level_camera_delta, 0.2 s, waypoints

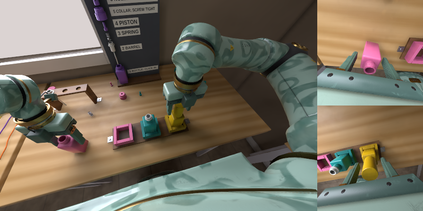R 72 319 205, 0 100 0, 97 0 26, 62. L -310 373 107, 2 98 -19, 100 0 8, 72. Base. Camera 444, 0 82 57, 100 0 0

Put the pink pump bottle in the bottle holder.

R482435517500500500500 L500510500500500500460 B500500500
